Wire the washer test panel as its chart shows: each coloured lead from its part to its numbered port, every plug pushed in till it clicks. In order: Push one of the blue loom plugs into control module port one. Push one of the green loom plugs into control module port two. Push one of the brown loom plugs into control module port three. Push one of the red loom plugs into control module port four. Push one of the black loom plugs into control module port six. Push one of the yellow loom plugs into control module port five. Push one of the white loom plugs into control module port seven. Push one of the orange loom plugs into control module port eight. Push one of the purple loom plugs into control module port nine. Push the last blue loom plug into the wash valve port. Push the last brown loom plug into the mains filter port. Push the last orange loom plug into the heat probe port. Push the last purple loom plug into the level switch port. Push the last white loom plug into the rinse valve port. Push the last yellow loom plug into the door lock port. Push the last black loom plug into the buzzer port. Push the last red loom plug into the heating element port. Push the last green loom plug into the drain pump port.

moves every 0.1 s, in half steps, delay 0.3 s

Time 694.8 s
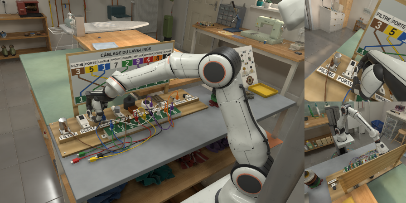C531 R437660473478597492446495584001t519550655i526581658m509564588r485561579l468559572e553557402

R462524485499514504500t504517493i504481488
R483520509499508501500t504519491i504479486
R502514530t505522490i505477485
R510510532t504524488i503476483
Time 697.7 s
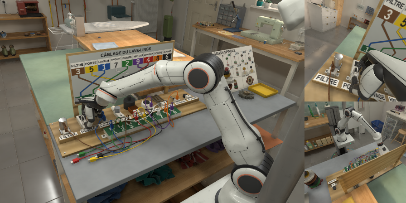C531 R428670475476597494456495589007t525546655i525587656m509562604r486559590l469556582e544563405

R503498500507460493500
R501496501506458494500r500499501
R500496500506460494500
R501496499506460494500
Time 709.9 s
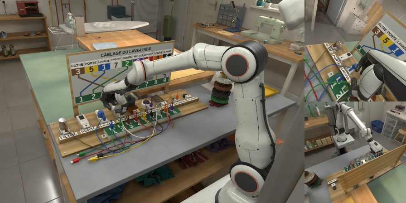C531 R463652479497600506416494554012t524543654i525591656m509562606r486558593l470555584e568550399

R501498479500532497500
R501500476500536497500
R501502473501540496500
R501502467500548497500
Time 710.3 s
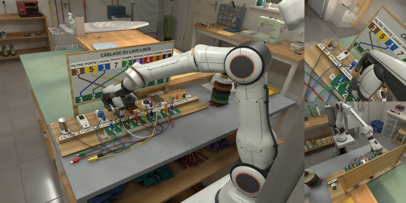C531 R463652475499600507429494570012t524543654i525591656m509562606r486558593l470555584e569549395

R501500462499558496500
R501500456499562496500
R499502455499564496500
R499502455497566494500
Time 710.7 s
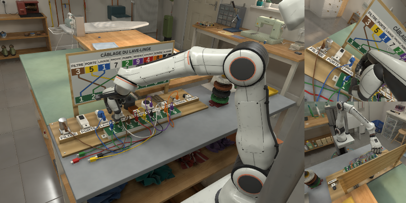C531 R463653470501600506450495586012t524543654i525591656m509562606r486558593l470555584e566550392

R499502455496566493500
R499504455496564493500
R498508456494564494500
R494510460491564494500
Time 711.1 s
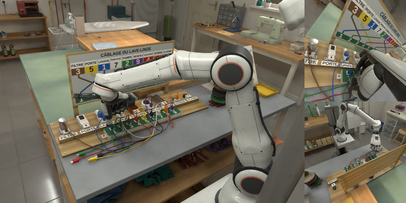C531 R463653459505600503502497600012t524543654i525591656m509562606r486558593l470555584e556553391

R492512465491564494500
R491514469490564493500
R488514472489564495500
R487516473489564497500
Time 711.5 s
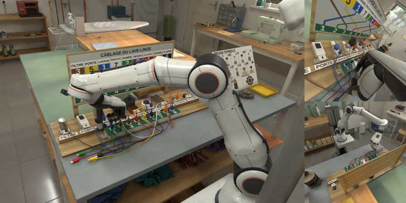C531 R461654450506600497549499587012t524543654i525591656m509562606r486558593l470555584e542561393

R488516472489564497500
R488516472487564499500
R487516473489564500500
R487516473487564502500
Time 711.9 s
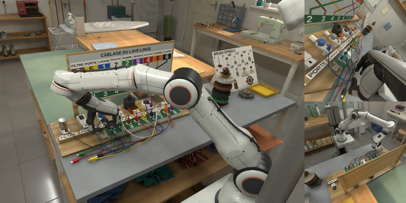C531 R459656445506599490581501558012t524543654i525591656m509562606r486558593l470555584e528574398

R488516472487564504500
R490514473489562506500
R490512473489562506500
R493514476489558506500
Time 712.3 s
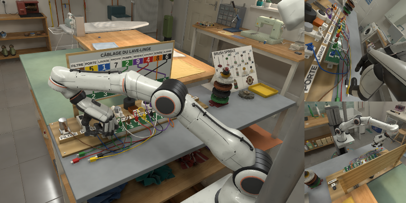C531 R455659438500599483599503514012t524543654i525591656m509562606r486558593l470555584e520587405

R494516480490552507500
R493518479489552509500
R491522477487554513500
R491526477487554516500
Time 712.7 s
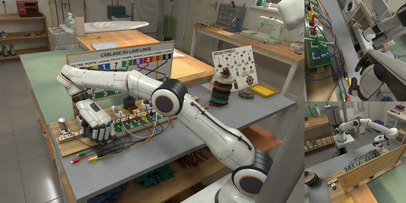C531 R452662433488597480594505466012t524543654i525591656m509562606r486558593l470555584e522587410

R491532477488558519500
R491534477486558520500
R497520486490538516500
hold
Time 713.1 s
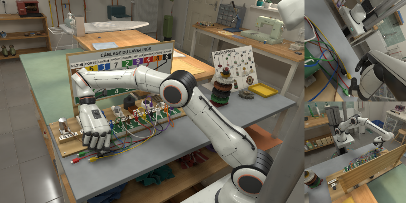C531 R448668428473595483569507428012t524543654i525591656m509562606r486558593l470555584e529580412

hold
hold
R501498499499500501500
hold
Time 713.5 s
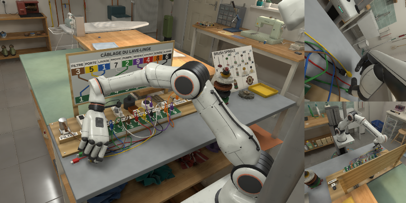C531 R446673425460591488545507411012t524543654i525591656m509562606r486558593l470555584e536572411

R503500500
R500508508500506500500
R496518516500510500500
R497520511500508500500
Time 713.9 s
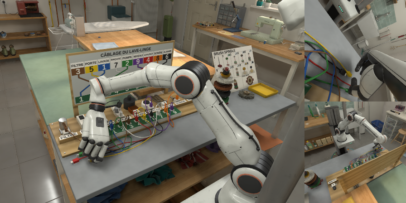C531 R446673425459590487545507411012t524543654i525591656m509562606r486558593l470555584e536572411

R500514503
R504506496
R507500493
R507498490
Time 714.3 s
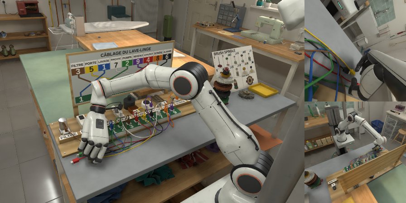C531 R445677427459591489540507409012t524543654i525591656m509562606r486558593l470555584e535574413

R508500489
R507502487
R507504487
R508504489
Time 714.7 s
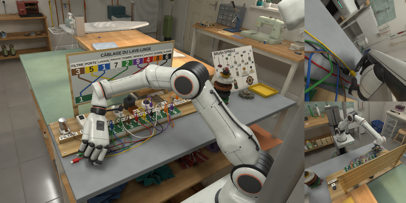C531 R446678426459591489540507409012t524543654i525591656m509562606r486558593l470555584e535573412

R507502490
R508500489
R507496487
hold
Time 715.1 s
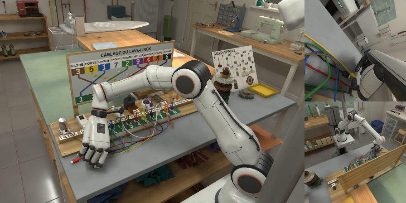C531 R447679423459591489540507409012t524543654i525591656m509562606r486558593l470555584e536572411

hold
R503498500
hold
hold
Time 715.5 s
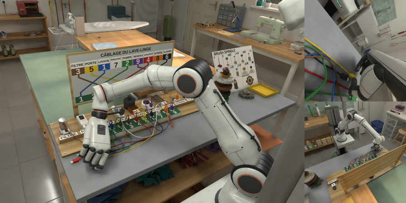C531 R448679421459591489540507409012t524543654i525591656m509562606r486558593l470555584e537570410

hold
R501500504499492501500
R502500507499484501500
R500502508500480500500
R499502507503482500500t500503500i500498500
R500504506t500505500i500495500
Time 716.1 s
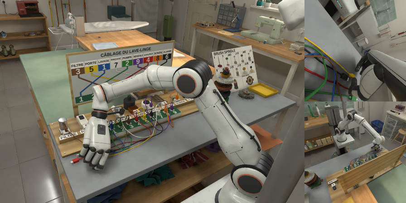C531 R448679421459590488542507410012t524543654i525591656m509562606r486558593l470555584e536571410

R501502501500498500500
Rt500503500i500495500
Ri501495500
Rt500502500i501495500
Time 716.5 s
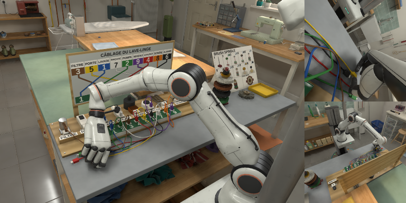C531 R448680423461590484552507415009t524545654i525589656m509562606r486558593l470555584e533575412

Rt500503500i501495500
Rt500503500i500495500
Rt500504500i500495500
Rt500501499i500498499m500500499
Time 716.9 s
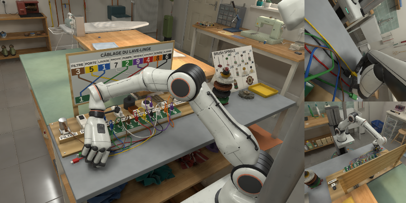C531 R448680423461590483553507415003t525548654i526584657m509561606r486558593l470555584e533575412

Rt501503498i501497497m500500496r500500497l500501497
Rt501505497i501494496m500499495r500500496l501500496
Ri501495497m500500495r500500496l501501496
R504496499500498500500t501506498i501494497m500500495r500500496l501501496
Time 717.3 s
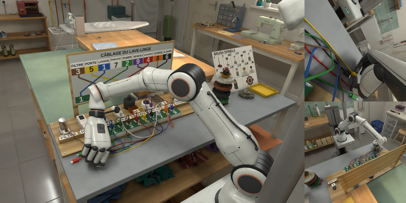C531 R448680423461590483553507415000t524550655i526580658m509561605r486558593l470555584e533575412

R508484497500488500500m500500495r500500496
R513472493500476500500m500500496r500501496l500501497
R520476488499460499500m500500496r500501496l500501497
R528488483499446496500t500506498m500500496r500501496l500501497
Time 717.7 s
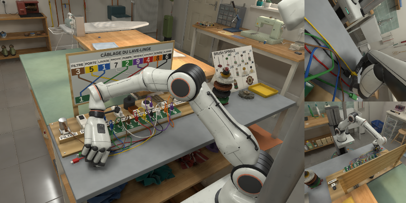C531 R448680423461590483553507415000t525551654i526579656m509561600r486558589l470556580e533575412

R529496481499438496500m500500496r499501496l500501497
R528496480500438497500
R529496478500436494500m500502498r499502498l500501498
R529494478500438494500
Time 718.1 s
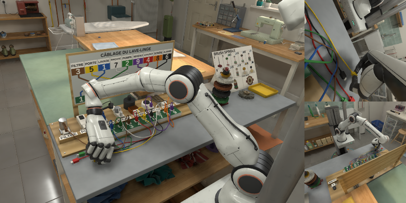C531 R452676420468590472575506434000t525551654i526579656m509561593r486558583l470558575e531577411

R529496481501438496500
R531496480501438496500
R531496477503438494500
R532496478503436494500
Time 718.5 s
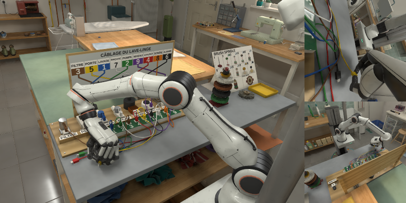C531 R459675415486590460597505476000t524551654i526580656m509563590r485560580l469559573e526580406

R532494481503436494500
R531494485503436494500
R530498490504438496500
R530500493503438497500
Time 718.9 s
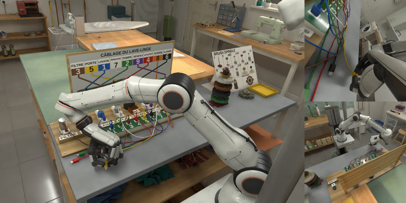C531 R467675411507591459597503523000t524551654i526580656m509563590r485560580l469559572e525577398

R530500498503436497500
R528500502506436497500
R527500507506438497500
R527502507504438499500
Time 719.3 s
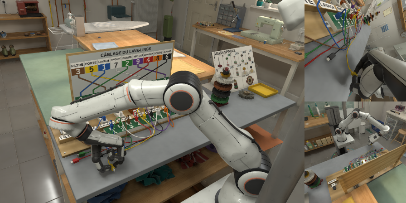C531 R474674409527591468576501565000t524551654i526580656m509563590r485560580l469559572e528571389

R527502507504438499500
R528502508506438500500
R528502508504438501500
R528502508504436501500
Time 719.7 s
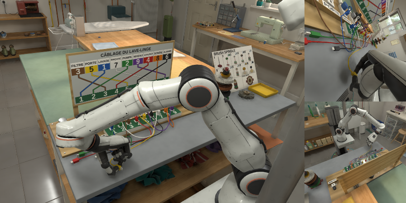C531 R481675411540591486538498593000t524551654i526580656m509563590r485560580l469559572e537564382

R527502510504436501500
R527502510503438503500
R526502508503440503500
R526504508503444503500
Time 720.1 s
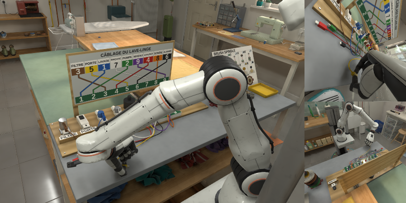C531 R486676414542590508491496599000t524551654i526580656m509563590r485560580l469559572e550555378

R520512505503458503500
R511518503503476500500
R504518499511492489500
R500514497522500474500
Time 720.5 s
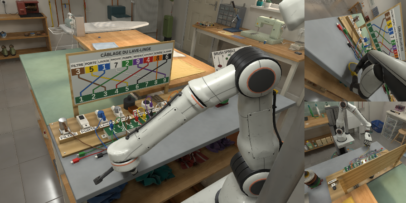C531 R491677417534590527448494585000t524551654i526580656m509563590r485560580l469559572e567548378

R494510497529504464500
R494510494532504459500
R496508496532504459500
R497510497532506459500
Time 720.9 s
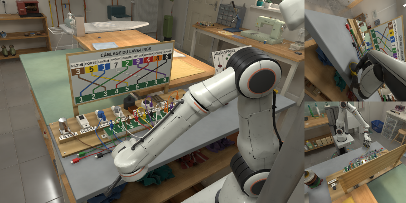C531 R493680418538584538438492578000t524551654i526580656m509563590r485560580l469559572e562550376

R499512496532506459500
R500514497532504459500
R501514499532504456500
R501514499531504460500
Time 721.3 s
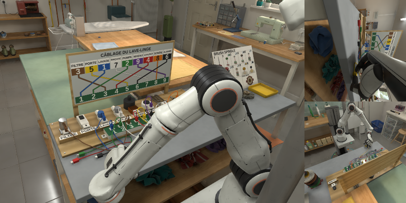C531 R492680418562557554439492579000t523551654i526579656m509563590r485560580l469559572e541561370

R503512500519504474500
hold
hold
R507486501494500506500t504508497i502491497l500500501
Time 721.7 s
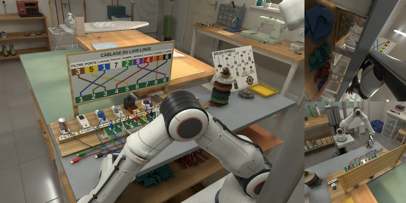C531 R492679418574527561438492578000t522551654i526580656m509563590r485560580l469559572e524577364

R509464503485498516500t504515493i503484492m500500502r500500501l501499502
R507448504478498526500t505523488i505478487m500500501l501499501
R504444501475498531500t505524487i505478486r500501499l501500500
R503466500485498521500t505525487i505477486m500501499l500501499
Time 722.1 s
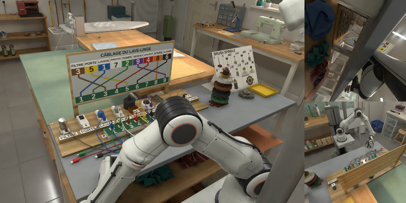C531 R492679418576519562439492579000t522552654i526580656m509563590r485560580l469559572e524577364

Rm500501498
Ri505477485
hold
hold
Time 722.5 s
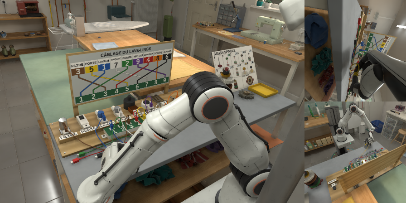C531 R492670418569544558438493578000t523551654i526579656m509563591r486561580l469559573e539562368

hold
R501498501
R500498503
hold
hold
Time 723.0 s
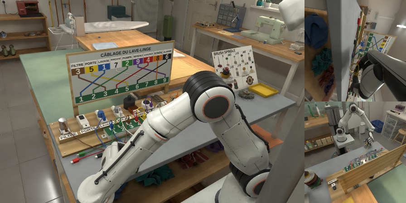C531 R492670418569544558438493578000t522552654i526579657m509564589r486561580l468560573e539563368

hold
B503503500
B511512500
B519521500
B521524500
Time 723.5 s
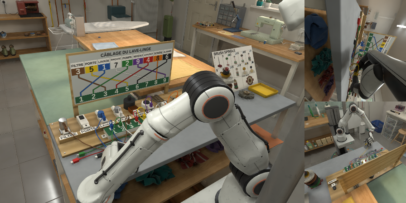C531 R492670418569543558438493578000t522552654i526579657m509564589r486561580l468560573e539563369

B516519500
hold
hold
hold
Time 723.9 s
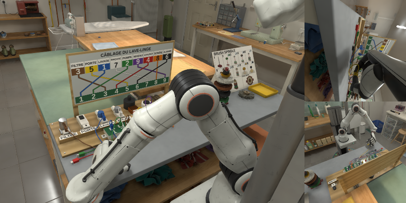C531 R484670419569544558438492578000t522552654i526579657m509564589r486561580l468560573e529563370

hold
hold
hold
hold
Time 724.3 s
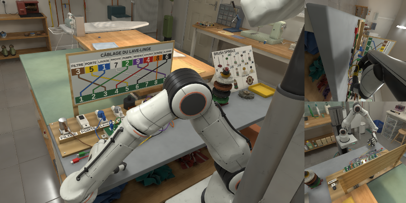C531 R480670420569544558439492579000t522552654i526579657m509564589r486561580l468560573e527562370

R482482519496518518500
R462464539493538535500
R455458549492546543500
R454460547492546543500
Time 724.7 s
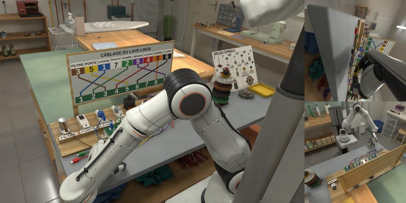C531 R479670420569545557440492579000t522552654i526579657m509564589r486561580l469560573e526563370

R455458546492544543500
R455458546495544543500
R460460544493542541500
R457460544493542541500
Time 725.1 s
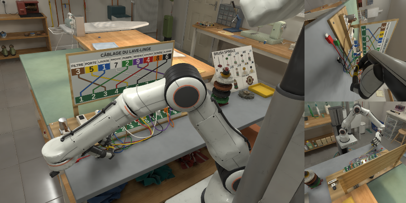C531 R468662428566570529475483595000t522552654i526579657m509564589r486561580l469560573e526562378

R458460543495544543500
R458464543495544543500
R458472546502542541500
R458482549510542538500
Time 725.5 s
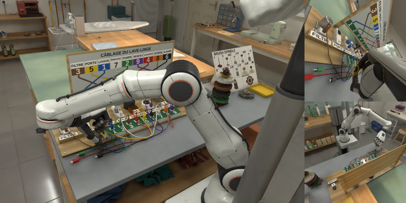C531 R458655437546588506513486598000t522552654i526579657m509564589r486561580l469560573e525563386

R458494549517544537500
R458500549523544534500
R457502550524544532500
R457506550524544532500
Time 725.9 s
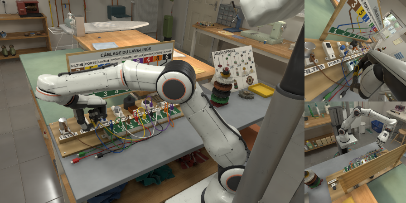C531 R448651446521598498544492589000t522552654i526579657m509564589r486561580l469560573e523566392

R460514550520538528500
R464524546516526521500
R469538543510514513500
R476544536
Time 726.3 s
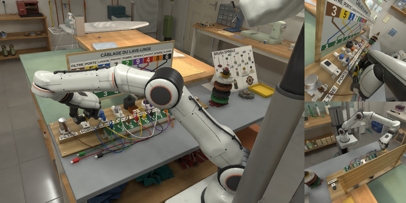C531 R435652459496599514577494564000t522552654i526579657m509564589r486561580l469560573e515573397

R488528521
R497508506500498503500
hold
hold
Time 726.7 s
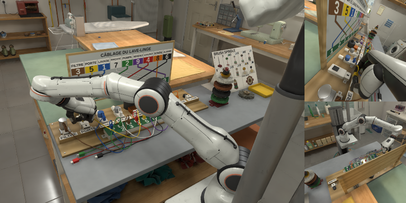C531 R428661468491597521583496556000t522552654i526579657m509564589r486561580l469560573e508584401

hold
R503498500
hold
hold
hold
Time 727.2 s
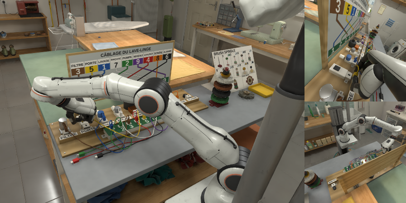C531 R428661468490597521583497556000t522552654i526579657m509564589r486561580l469560573e508584402

R504496499
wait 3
R503512511501508499500
R506526523500516497500
R506534528500518497500
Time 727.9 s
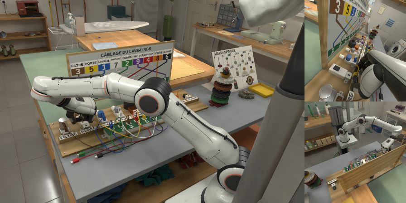C531 R428661468490597521583497556000t522552654i526579657m509564589r486561580l469560573e508584402

R506528525500516497500
R504522515500510497500
R504516507500504500500
R506510503
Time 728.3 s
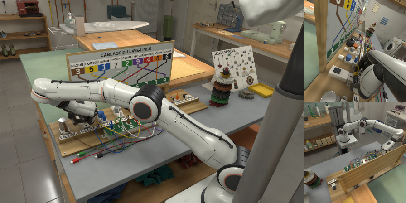C531 R429666473494597522588495547000t522552654i526579657m509564589r486561580l469560573e504592405

R506506503
R503506500
R503510500
R504514499
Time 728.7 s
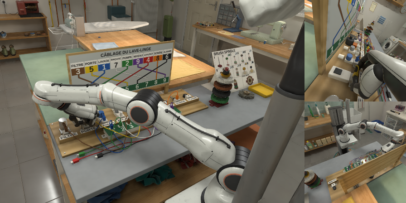C531 R430670475496598522590494544000t522552654i526579657m509564589r486561580l469560573e502597407

R504516499
hold
hold
hold
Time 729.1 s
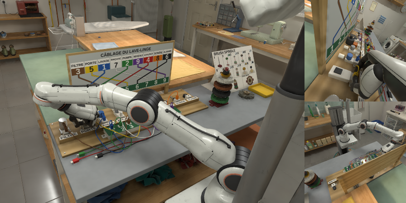C531 R430671475495597522590494544000t522552654i526579657m509564589r486561580l468560573e502597407

R504508499501500499500
hold
R504510499
R504516499
R504520499
R504526499
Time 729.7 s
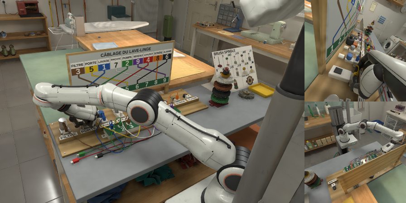C531 R430671475495597523590494544000t522552654i526579657m509564589r486561580l469560573e502597407

R504522499
R504526499
R504528499
hold
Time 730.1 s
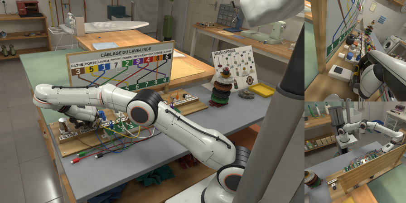C531 R430672475495597523590494544000t522552654i526579656m509564589r486561580l469560573e502597407

hold
R503510500t505521490i504479488m500500501l501499500
R501498501t503508496i501494495m500498507r500498505l501499502
R501494501t502491500i499511499m500501510r501495508l501498506
